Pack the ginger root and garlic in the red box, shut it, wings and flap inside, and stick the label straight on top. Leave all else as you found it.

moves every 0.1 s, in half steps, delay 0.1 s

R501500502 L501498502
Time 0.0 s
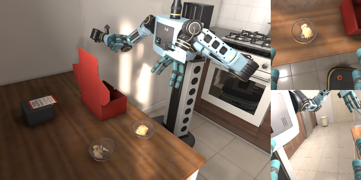C528 R488580551582507444443520420112t519434631i519566631m481566631r481434631e489605636 L539584443461590482454498589112t519566631i519434631m481434631r481566631e626573455

R501494502 L501494502
R501480502e500482500 L501480502e500482500
R501462502e500464500 L501462502e500464500
R501446502e499448498 L501444502e499448498
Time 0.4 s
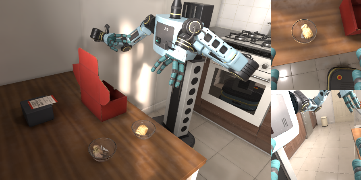C528 R488578551582507444443520420112t519434631i519566631m481566631r481434631e489605636 L538582443461590482454498589112t519566631i519434631m481434631r481566631e625573454

R503438503e496444498 L503436503e496442495
R503440503e497446500 L503440503e496444495
R501446502e499450498 L501446502e499448498
R501452502e502452499 L501452502e500450500
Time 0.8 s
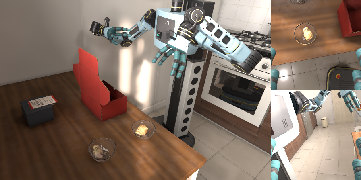C528 R488567551582507444443520420112t519434631i519566631m481566631r481434631e489593635 L539570443461590482453498588112t519566631i519434631m481434631r481566631e625561454

R501460502e503454500 L501460502e504454505
Re504468502 Le504468505
hold
hold
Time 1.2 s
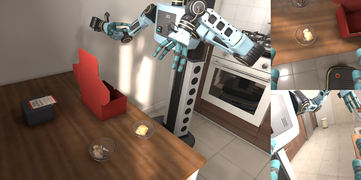C528 R488562551582507444443520420112t519434631i519566631m481566631r481434631e489587636 L539566443461590482454498589112t519566631i519434631m481434631r481566631e626556455

hold
B500501501
B504506510
B510517527
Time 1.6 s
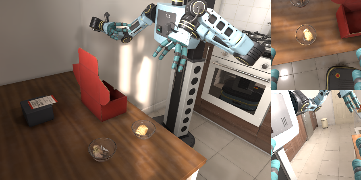C528 R488562551582507444444520420112t519434631i519566631m481566631r481434631e489587635 L539565442461590482453498588112t519566631i519434631m481434631r481566631e626555455

B516528545
B520535556
B522538560
B520535556
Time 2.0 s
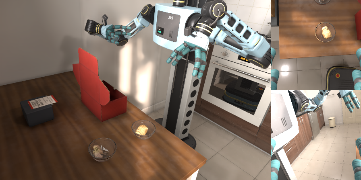C528 R491562519590507458457521412112t519434631i519566631m481566631r481434631e478587604 L558566421464590476440498580112t519566631i519434631m481434631r481566631e642555447

B516527544
B509516526
hold
L496494511
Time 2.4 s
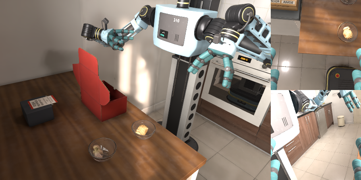C528 R495562503594507466465521409112t519434631i519566631m481566631r481434631e475587587 L571566411466590473433497574112t519566631i519434631m481434631r481566631e652555445

hold
hold
hold
hold
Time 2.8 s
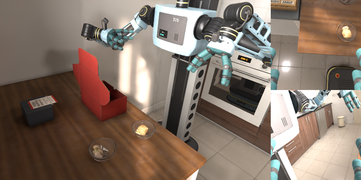C528 R495562504594507466465520409112t519434631i519566631m481566631r481434631e475587586 L570566412467590473433498574112t519566631i519434631m481434631r481566631e652555445

hold
hold
hold
hold
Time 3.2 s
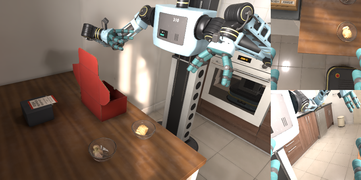C528 R495562504594507466465520409112t519434631i519566631m481566631r481434631e475587586 L570565412466590473433498574112t519566631i519434631m481434631r481566631e652555445

hold
L501500502
L495506497496506498500
L487520487490516498500e496508498
L474538475482532494500e491516495
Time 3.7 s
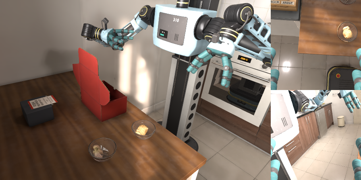C528 R495562504594507466465520409112t519434631i519566631m481566631r481434631e475587587 L569567411466590472436500577112t519566631i519434631m481434631r481566631e652555444

L464558465474546490500e489524496
L453574461466560486500e485528494
L446590462456574481500e483532495
L438600468448584478500e485536497
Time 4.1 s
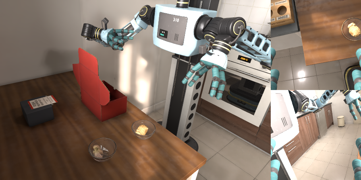C528 R495562504594507466465520409112t519434631i519566631m481566631r481434631e475587587 L562579404463587468465519592112t519566631i519434631m481434631r481566631e649560443

L434608479443592474500e480540498
L432608496442596473500e482540499
L434602510442596473500e481540502
L438592522443590474500e484536503
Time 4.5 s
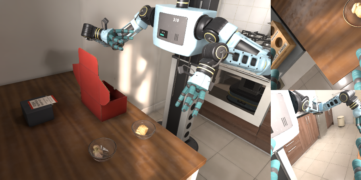C528 R495562504594507466465520409112t519434631i519566631m481566631r481434631e475587587 L551596400459583462515547587112t519566631i519434631m481434631r481566631e647564442

L446576528451580478500e484530503
L458558531461564483500e487524503
L472538525473544489500e491516502
L485520517485524494500e497510503
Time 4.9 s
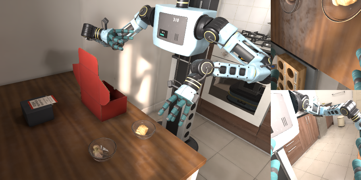C528 R495562504594507466465520409112t519434631i519566631m481566631r481434631e475587587 L542609405451577459557563552112t519566631i519434631m481434631r481566631e644570443

hold
hold
hold
hold
hold
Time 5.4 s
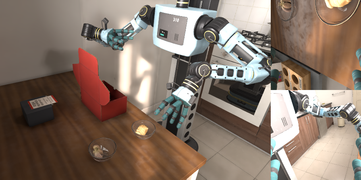C528 R495562504594507466465520409112t519434631i519566631m481566631r481434631e475587587 L541610406450577460560564548112t519566631i519434631m481434631r481566631e643570443

hold
hold
L503496503
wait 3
R491504505503504503500t500502500i500498500m500498500r500502500 L499502506t500498500i500502500m500502500r500498500
R479510506505510506500t500512500i500488500m500488500r500512500 L496504511t500488500i500512500m500512500r500488500
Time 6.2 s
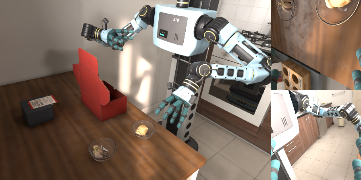C528 R495562504594507466465520409112t519434631i519566631m481566631r481434631e475587587 L541610406450577460560564548112t519566631i519434631m481434631r481566631e644570443

R468516508506516511500 L495504517t500488500i500512500m500512500r500488500
R459520510509518514500t500511500i500489500m500489500r500511500 L495504519t500489500i500511500m500511500r500489500
R453522512510522515500t500511499i500490499m500490499r500510499 L495504522t500489500i500511500m500511500r500489500
R448526512512524518500t500511500i500489500m500489500r500511500 L493506523t500489500i500511500m500511500r500489500
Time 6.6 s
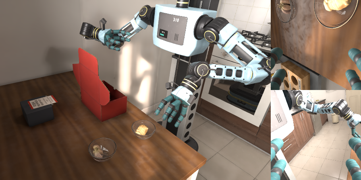C528 R490565505590513459457521412092t519446631i519554632m481554632r481446632e474585590 L540611408450577460560564548092t519554631i519446631m481446631r481554631e643571443

R446526513512526518500t500511500i500489500m500489500r500511500 L492508525t500489500i500511500m500511500r500489500
R445526511512526518500t500512500i500488500m500488500r500512500 L491508528t500489500i500511500m500511500r500489500
R445526511512526518500t500512500i500489500m500489500r500511500 L490508532t500489500i500511500m500511500r500489500
R445526511512526518500t500512500i500489500m500489500r500511500 L491510533500502500500t500489500i500511500m500511500r500489500
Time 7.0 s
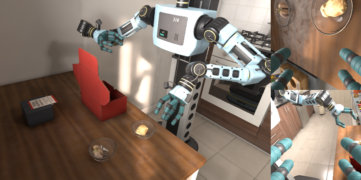C528 R479570506580527446440522423061t519462631i519540631m481540631r481460631e473581598 L538612413450577460560564548063t519538631i519459632m481459632r481541632e642573443

R445528511512526518500t500512500i500488500m500488500r500512500 L489512534t500488500i500512500m500512500r500488500
R448528512514524520500t500505500i500488500m500488500r500512500 L489512534t500493500i500512500m500512500r500488500
R446528510514526520500t500505500i500494500m500494500r500506500 L488514536t500494500i500505500m500506500r500494500
R446526510514526520500t500503500i500494500m500494500r500506500 L489514534i500506499m500506499r500494499
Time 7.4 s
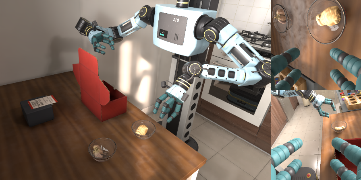C528 R470575508569538438429521433038t519474631i519529632m481529632r481471632e473579602 L537614418450577460560564548040t519527632i519471632m481471632r481529632e641575444

R446526510512526518500t500507499i500492498m500492498r500508498 L488518533t500494498i500508498m500507498r500493498
R448526512512526518500t500501499i500498499m500498499r500502499 L490518532t500498499i500502499m500502499r500498499
R446528510512526518500t500499500 L491522528i500501500m500501500r500499500
R446528510512526518500i500502501m500502501r500498501 L492520525t500502501
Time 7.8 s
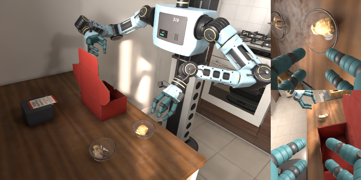C528 R458581509552551432416516448027t519478631i519522630m481522630r481478630e473575607 L534618424450577460560564548028t519522630i519477630m481477630r481523630e638580446

R446526510512526518500t500499501 L492520522
R446526510512526518500 L492518519
R448526509514526520500 L493518516
R448526509514526520500 L496518514
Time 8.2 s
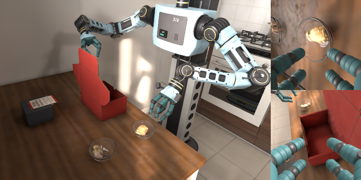C528 R449585511537560429409511461031t519476631i519524631m481524631r481476631e473573609 L533621427450577460560564548030t519523631i519477631m481477631r481523631e637583447

R452524508512524518500 L496516511
R458522508510522515500 L496512511
R468516505507516512500 L498510510
R475512505505512509500 L499508508
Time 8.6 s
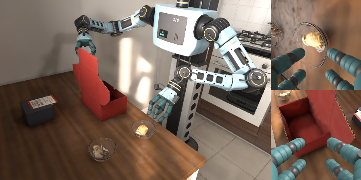C528 R440590512520568430403503475031t519477632i519524631m481524631r481476631e473571611 L531624429450577460560564548031t519524631i519477631m481477631r481523631e635585449

R487506503
R494502502503504503500
R501500502
hold
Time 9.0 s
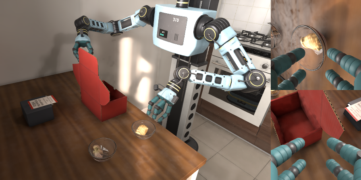C528 R437592512514570430402500481031t519477632i519524631m481524631r481476631e473571611 L531625430450577460560564548031t519524631i519477631m481477631r481523631e635586449

hold
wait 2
R504498502
L502500499
hold
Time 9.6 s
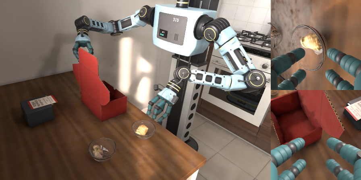C528 R437592513514571431402500481031t519477632i519524631m481524631r481476631e473570611 L531625430450577460560564548031t519524631i519477631m481477631r481523631e635586449

hold
hold
L496516498
L492532493
L487544490
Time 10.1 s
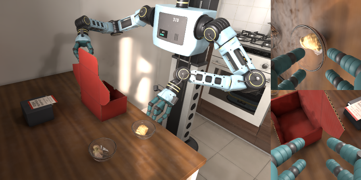C528 R437592513514571431402500481031t519477632i519524631m481524631r481476631e473570611 L530628429450577460560564548031t519524631i519477631m481477631r481523631e634587450

L486546489
L487546490
L490540490
L495526494
